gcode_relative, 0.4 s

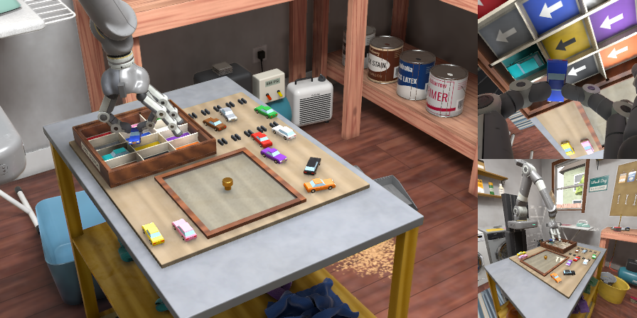R 467 88 108, 5 -3 -100, 87 -48 6, 12, tips 0 -20 158, 30 106 171, 0 15 160, -30 106 170. Base. Camera -33 -1313 914, 42 74 -52, 86 -51 -4

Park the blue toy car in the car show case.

G91 G1 X27.4 Y59.6 Z-0.1 A0.6 B0.3 C-41.6 S0.0
